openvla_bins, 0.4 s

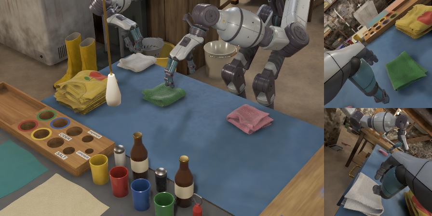R -124 -272 2089, 27 90 34, 70 6 -71, 18, tips 22 40 152, 30 78 154, 6 79 154. L 74 -124 1799, 3 84 55, 71 -41 58, 110, tips 21 7 153, 30 -123 155, 6 -123 154. Base. Camera 1805, -3 -83 -55

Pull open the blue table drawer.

142 131 115 153 111 153 32 128 127 129 128 127 128 128 126 128 128 128 128 128 128 128 236 128 128 128 128 128 128 128 128 128 128 128 128
